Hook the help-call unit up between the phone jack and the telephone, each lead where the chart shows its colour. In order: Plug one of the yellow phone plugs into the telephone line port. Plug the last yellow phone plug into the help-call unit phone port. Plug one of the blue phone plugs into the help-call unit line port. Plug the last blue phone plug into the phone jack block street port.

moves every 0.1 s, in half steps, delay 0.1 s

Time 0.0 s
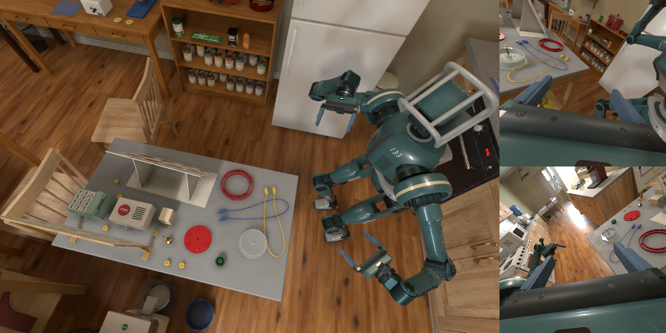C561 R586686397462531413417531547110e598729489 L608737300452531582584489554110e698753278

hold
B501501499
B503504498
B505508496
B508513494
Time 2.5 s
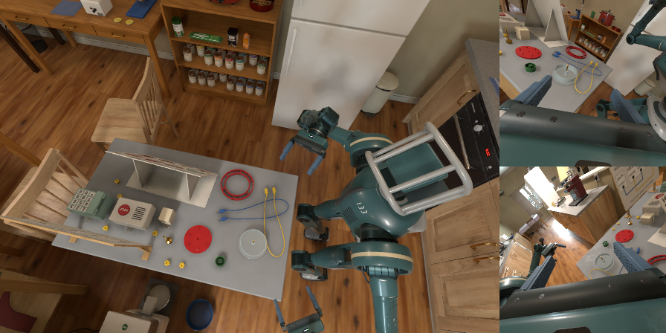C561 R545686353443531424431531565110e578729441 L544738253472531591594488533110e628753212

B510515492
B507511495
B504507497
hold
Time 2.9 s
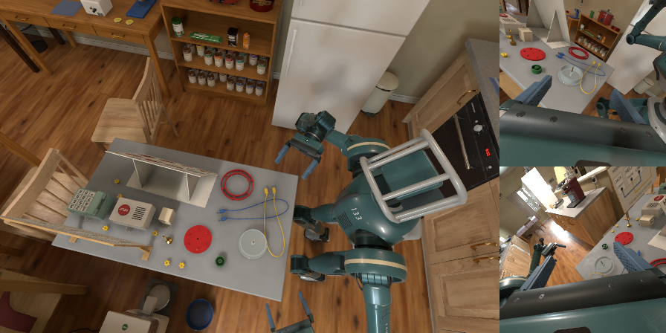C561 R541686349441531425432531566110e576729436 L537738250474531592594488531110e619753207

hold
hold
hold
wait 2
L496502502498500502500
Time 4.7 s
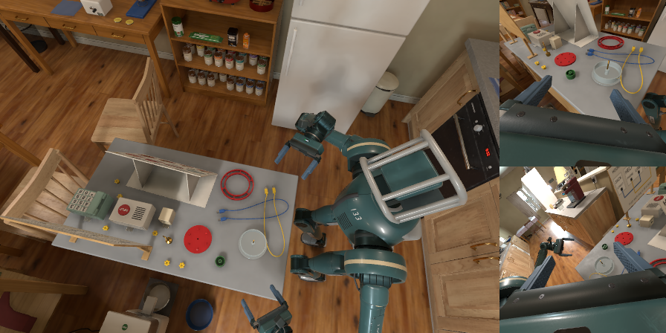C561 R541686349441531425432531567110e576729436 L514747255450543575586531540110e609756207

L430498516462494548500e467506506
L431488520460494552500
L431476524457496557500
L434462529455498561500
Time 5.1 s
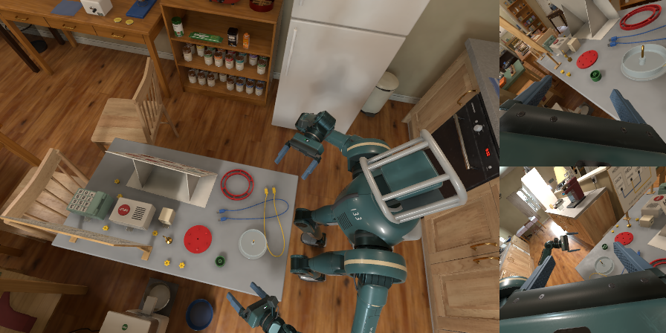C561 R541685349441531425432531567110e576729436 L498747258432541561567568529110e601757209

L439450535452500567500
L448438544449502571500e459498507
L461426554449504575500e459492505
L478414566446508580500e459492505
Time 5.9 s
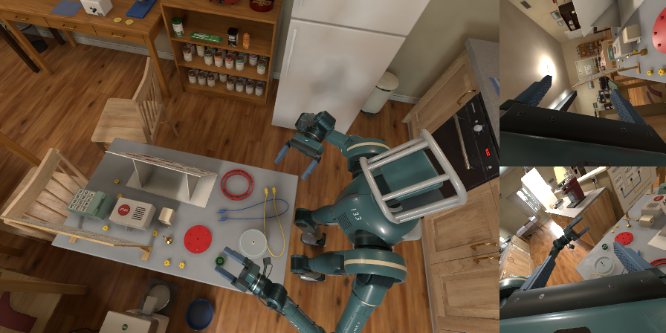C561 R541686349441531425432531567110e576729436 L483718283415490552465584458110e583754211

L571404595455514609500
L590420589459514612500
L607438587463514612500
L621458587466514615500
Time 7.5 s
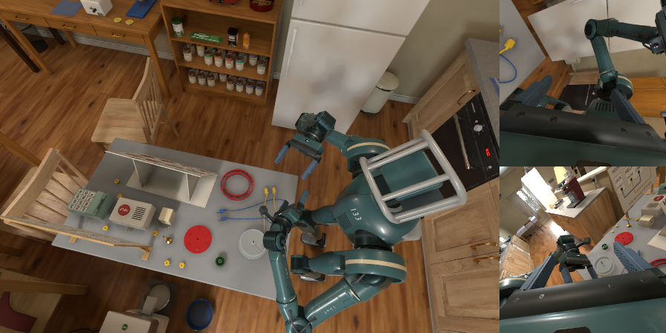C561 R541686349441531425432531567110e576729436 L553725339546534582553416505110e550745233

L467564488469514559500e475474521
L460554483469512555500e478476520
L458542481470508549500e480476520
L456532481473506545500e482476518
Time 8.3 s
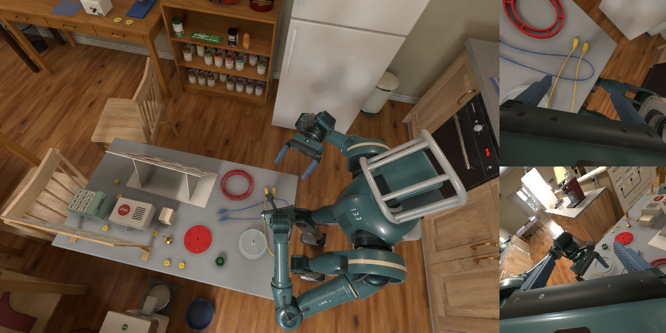C561 R541686349441531425432531567110e576729436 L538745332509587548597482515110e541735241

L477504487486502518500e493488509
L481502492490500513500
L487500494493500509500
hold
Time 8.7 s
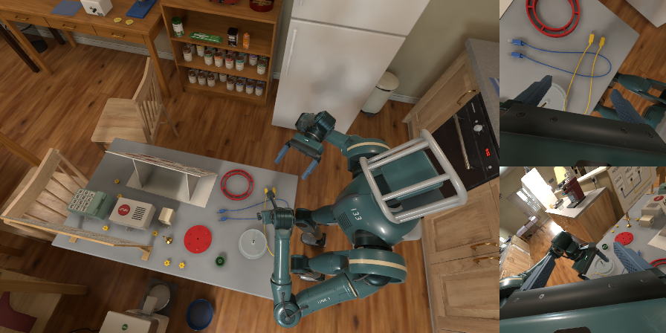C561 R541685350441531425432531567110e576729436 L532746329496592539599498515110e539732243

hold
R492508515504502498460 L500504516500500500460
R484516532510504497460 L500508538500500500460
R473526555516506498460 L499512562500500500460
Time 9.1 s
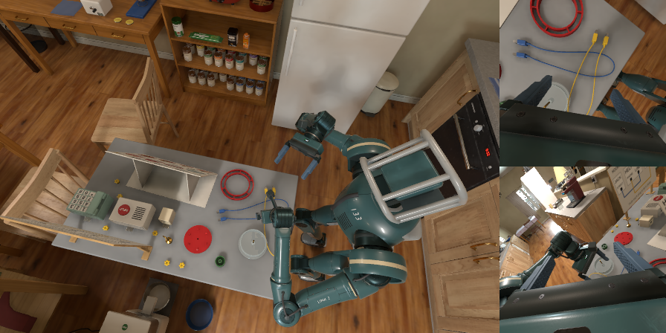C561 R540686350441532426433530567107e576729436 L531747330495593537599500514107e538732244

R466534570523506497460 L499516578500500500460
R460540580525508495460 L497520590500500500460
R460542586527508495464 L499520595502500500464
R459542588527508495500 L499522595
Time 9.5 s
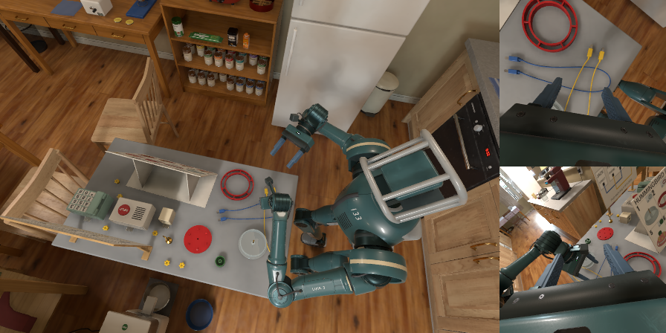C561 R533693365439545435437521574071e584729442 L531750346495593536599500514071e535732259

R457542588527510495500 L498528588
R460542584527510495500 L497540574
R465536576525508497500 L497550556
R473528561518506498500 L498562538
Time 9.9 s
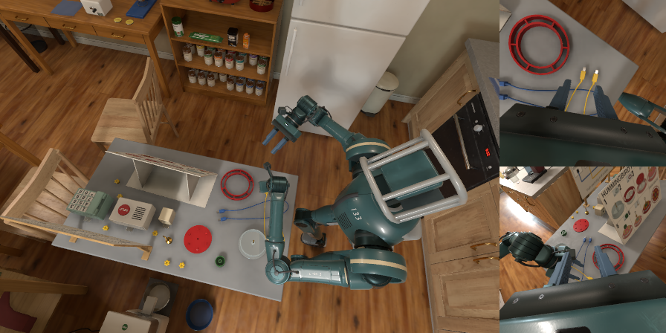C561 R524702384437558449442508581044e591728447 L530757365495593537599500514044e535733275

R481520542514506498500 L497566524
R489510521 L498558516
L499542510
L499526506
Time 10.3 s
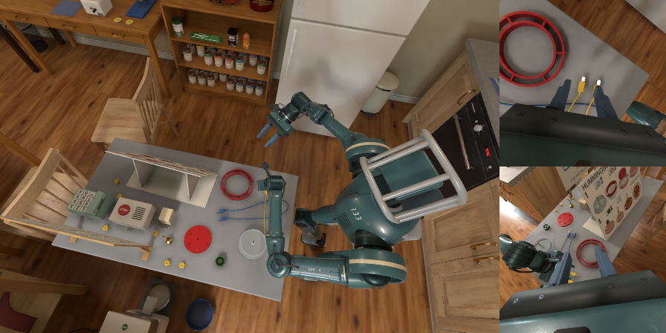C561 R520707393436564458445500584044e594727449 L530770372495593537599500514044e537738279

R500500500 L498514504
L500506502
hold
hold
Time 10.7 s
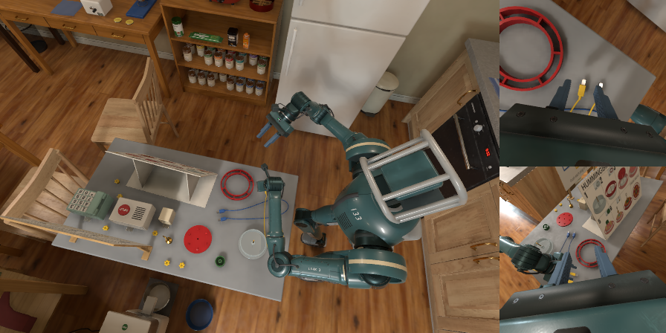C561 R520707393436564458445500584044e594727449 L530774373495593537599500514044e538740279

L500508504500500500481e505510507
L501520510
L500530514
L500536516
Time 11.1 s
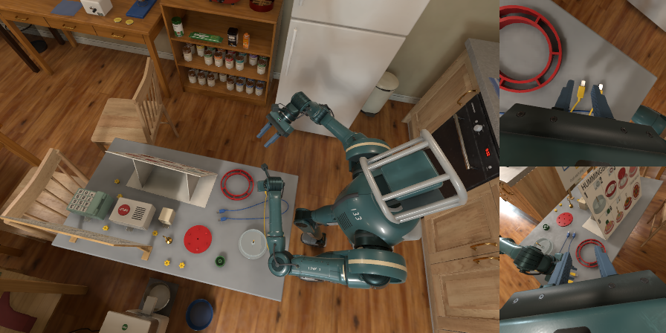C561 R520707393436564458445500584044e594727449 L530776374495593537599500514029e539741280

L500534516
L499528512
L499520508
L502514504500500500475
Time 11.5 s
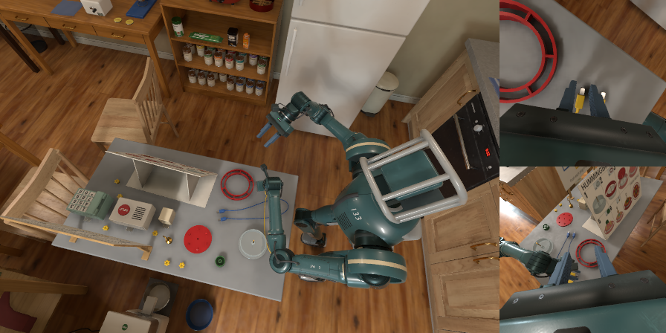C561 R520707393436564458445500584044e594727449 L530783377495593537599500514025e541744282

L500508502
L500504502
hold
hold
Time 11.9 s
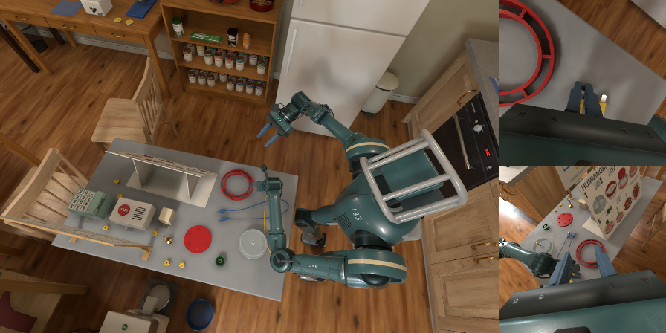C561 R520707393436564458445500584044e594727449 L530785377495593537599500514008e541745283

hold
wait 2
L498490500
L498478496500498500500
L498460486502496496500
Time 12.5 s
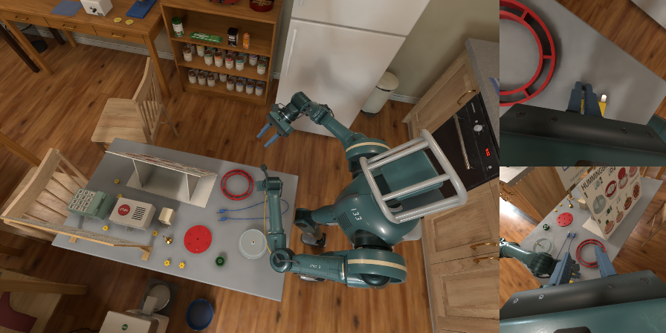C561 R520707393436564458445500584044e594727449 L530784377494593537599500514007e541744283

L495448473505492495500
L491440455507486491500
L489436440510480487500
L486434430512476485500
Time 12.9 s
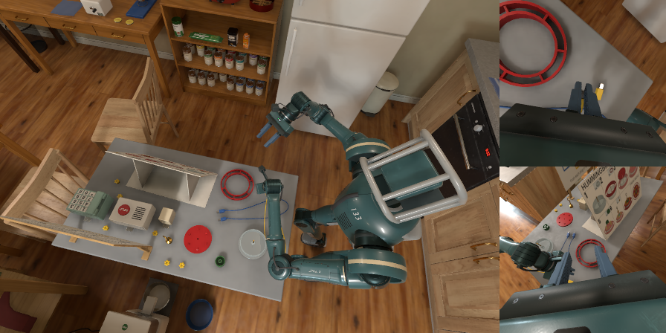C561 R520707393436564458445500584044e594727449 L528772370496591541597494523007e539742277

L485434426512476483500
L485434424512476483500
R498502498 L485434424512476483500
R494512485500502498500 L485434424512476483500
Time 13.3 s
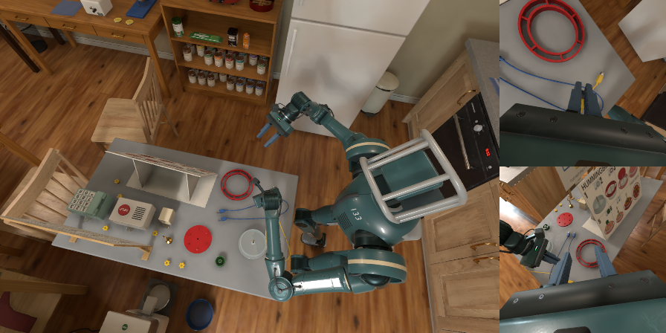C561 R520707393436564458445500584044e594727449 L525757354498587549590480539007e538740261

R487524470502504496500 L483434423512474483500e511494437
R477538453502508496500 L481436425512474483500
R469552438503510494500 L479436423512476483500
R464560427503512492500 L473438424512476483500
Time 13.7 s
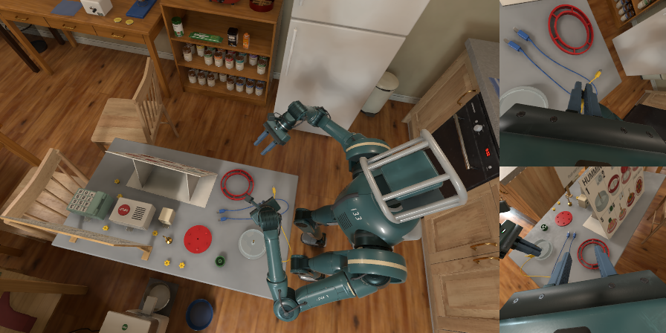C561 R516713386436567462449501586044e590729446 L521743337498582557578465553007e540738247

R463564423505512491500 L469440424512474483500
R463566423505512491500 L464442425512474483500
R463566423505512493500 L460442425512476485500
R463566423503512492500 L459444425512476485500
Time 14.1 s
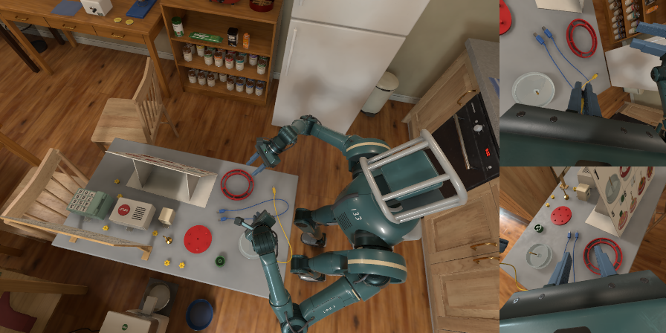C561 R507728369438573470457501590044e578733436 L514729320496577564561451562007e544734234

R463564421503514492500 L460444425514474484500
R463564423503514492500 L460442425514474484500
R463566423505512493500 L459442425512474485500
R463566423505512493500 L460446429512476485500
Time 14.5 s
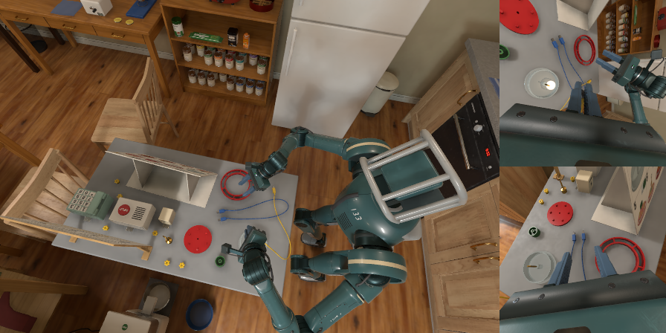C561 R499742352440577478467501594044e567737421 L505717303492570570542438567007e548730225

R464564427503512492500 L465452436512478487500
R465568437501510492500 L474462449509482489500
R466572450501508494500 L482474466505488493500
R468574468 L490486483502494496500
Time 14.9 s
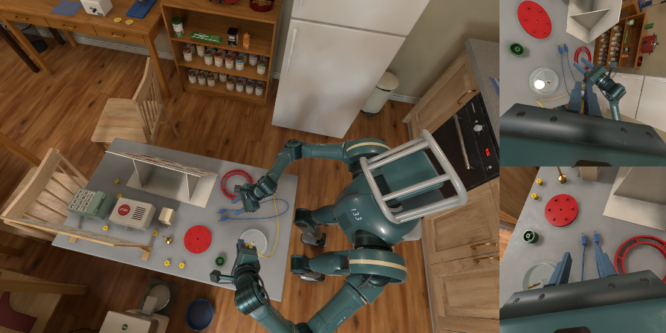C561 R491757336444581485475500597044e561740405 L499707290487566574526430567007e550725221

R470574482500502500500
R475564491
R480548496500500500500
R488530499
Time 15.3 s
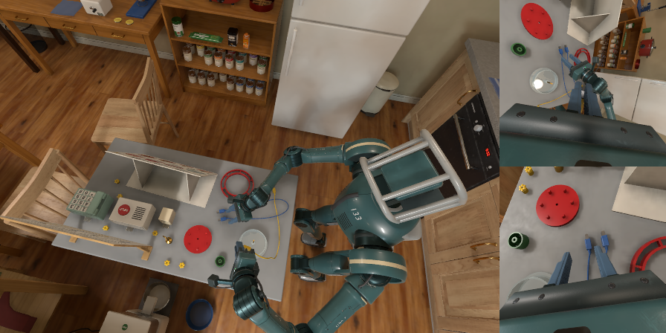C561 R485772332444582486476500597044e561744398 L498706289487565574524429566007e550724220

R492514501
R496506502
hold
R500500500
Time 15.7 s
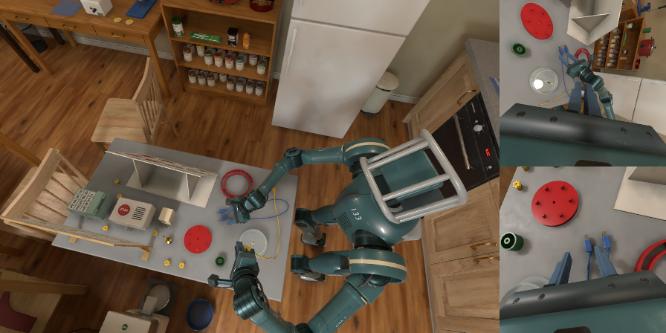C561 R484775332444582486476500597044e561745397 L498706289487565574524429567007e550724220

hold
hold
hold
hold
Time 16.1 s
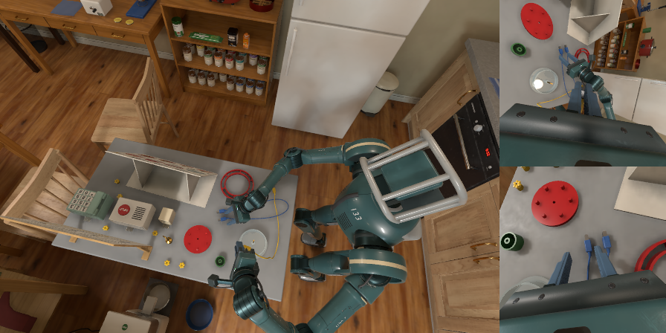C561 R484775332444582486476500597044e561745397 L498706289487565574524429566007e550724220

hold
hold
hold
hold
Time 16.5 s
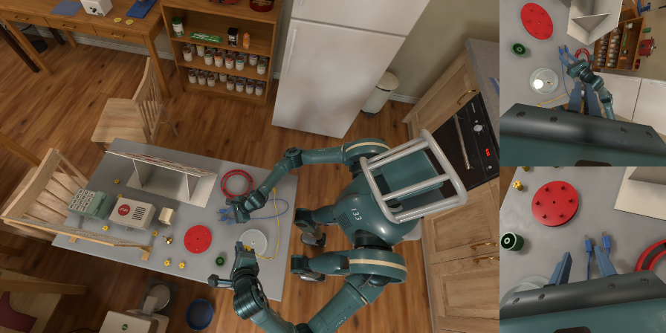C561 R484775332444582486476500597044e561745397 L498706289487565574524429566007e550724220

R496506504500500500486
R491514507
R487522509
R483526508500502500500
R485526504
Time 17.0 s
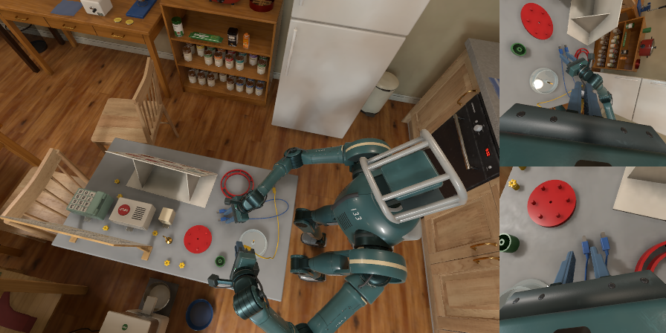C561 R482778333444582486476500597030e561745397 L498706289487565574524429567007e550724220

R488520501
R492514499
R494508499500500500470
R496506500
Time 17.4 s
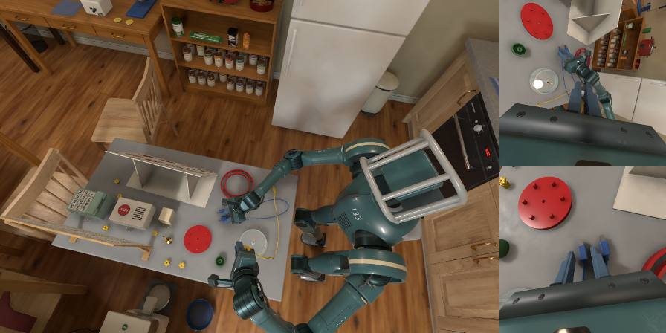C561 R479782334444582487477500597030e561746395 L498706289487565574524429567007e550724220

hold
hold
hold
hold
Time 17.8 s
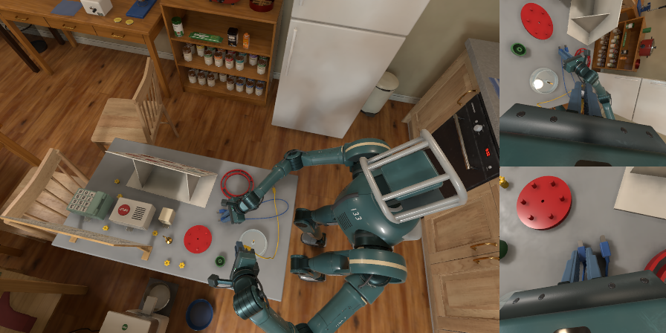C561 R479783334444582487477500597013e561746395 L498706289487565574524429566007e550724220

hold
R500490500
R504476502e500500502
R516458504500498500500
R529446507500494500500
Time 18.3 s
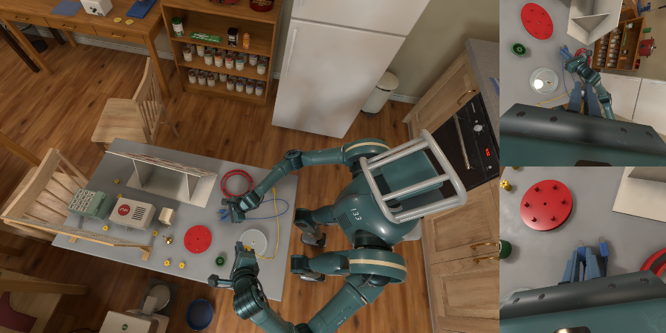C561 R479779334444582487477500597013e561746395 L498706289487565574524429566007e550724220

R547436512500492500500
R563434515500490498500
R572432519500490498500
R578432519500488498500
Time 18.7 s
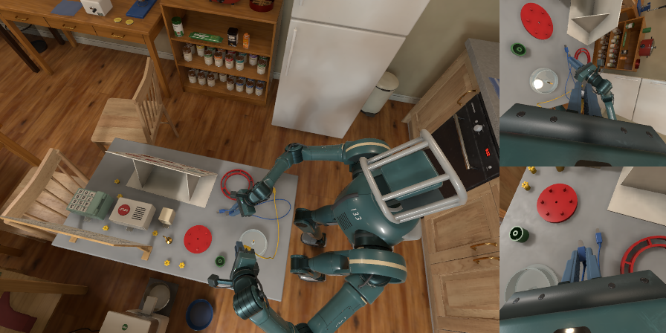C561 R491765337445582483471500596013e562744403 L498706289487565575524429566007e550724220

R580432519500486498500
R582432518500486498500
R583438514500482498500 L499498508498498498500
R585442510500476500500 L496496516
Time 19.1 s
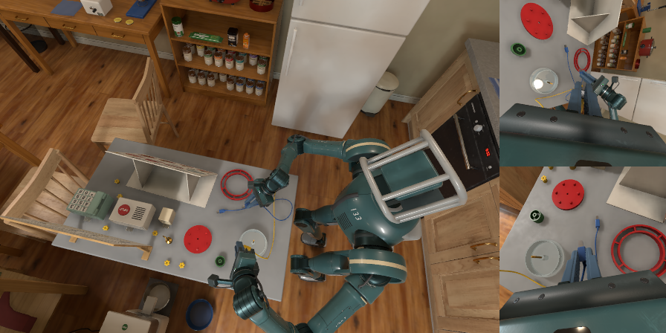C561 R508750341447582478461500592013e565741413 L498706289487565574524429567007e550724220

R588446504500470498500 L495494526498496496500
R591450501500466498500 L494492534499494494500
R589456496500464498500 L491490539499492492500
R586460492500462498500e504478521 L491490541499492492500
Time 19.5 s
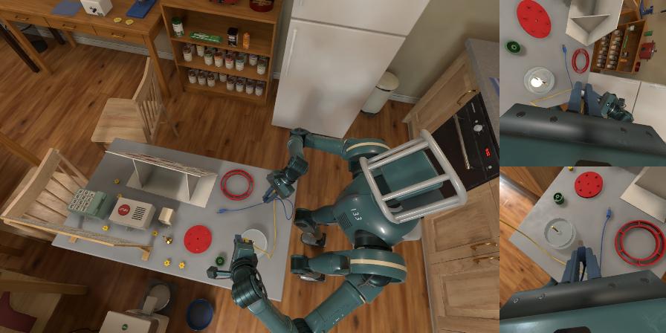C561 R528739342453582466441500581013e567738420 L496705295487567573518429568007e547722224

R571476476500466498500e496472514 L493490541499492494500
R555496458500470498500e489486495 L493490541499492494500
R536520436498472498500 L491490541499492492500
R520538418498474500500 L491490543499492492500
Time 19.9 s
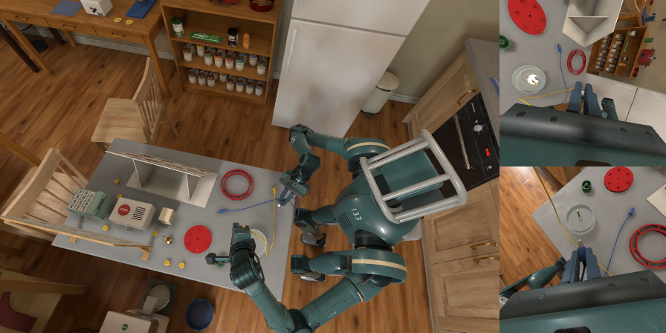C561 R542736336463582456423500564013e566734422 L495702304486569571510429570007e542719230

R511548409500478500500 L491490541499492492500
R509552406500478500500 L491490541499490492500
R505552406500480500500 L493490541499492492500
R503554406498480502500 L493490543499492494500
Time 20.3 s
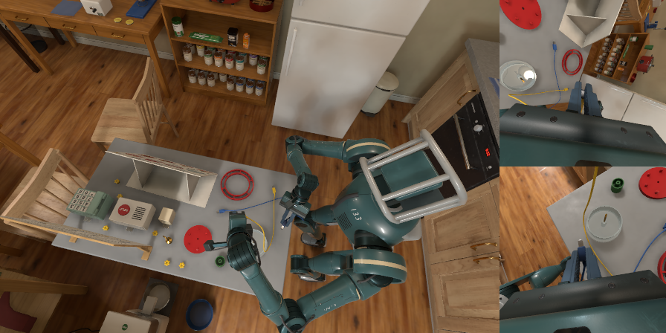C561 R544746316472582451413500550013e562739410 L493700314486570570501430571007e538716237

R498558411498482502500 L493490541499492494500
R494562413498486500500 L493490541499492492500e485484539
R485566418500490500500 L491490539499492492500e487488539
R479568419500492502500 L492492535499492494500
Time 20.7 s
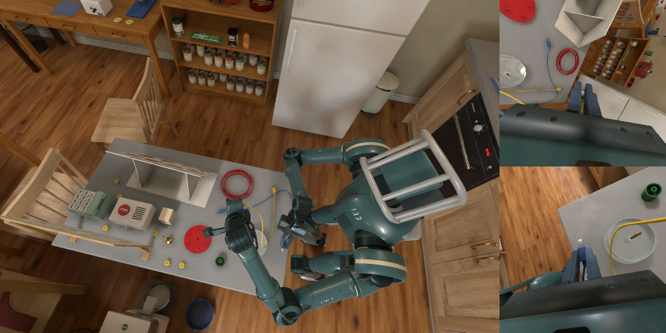C561 R544759296478582447408500539013e560744396 L491698323486572568493431572007e534712245

R479568423498494502500 L495494528498494496500
R480566429498496500500 L498494520
R482560444500496500500 L499496510500498498500
R487550458
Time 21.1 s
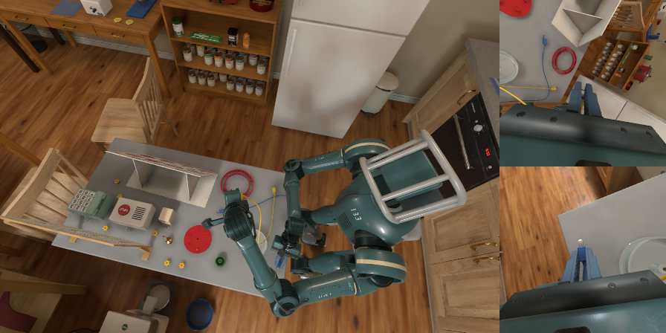C561 R539774280481582446406501534013e561748383 L490697328486573567488432572007e533710251

R491538475
R495528491
R498518498
R500512500
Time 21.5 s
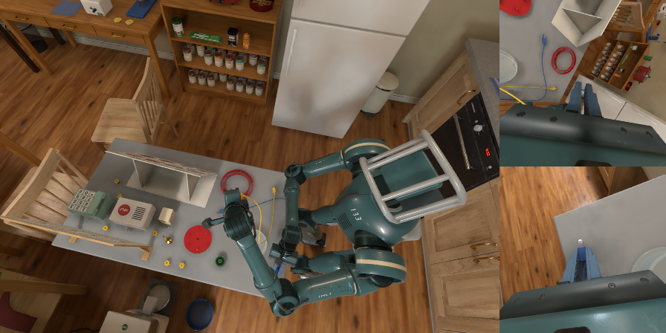C561 R538782275481582446406500534013e562750378 L490697329486573567487431572007e533709251

R500506500
hold
hold
hold
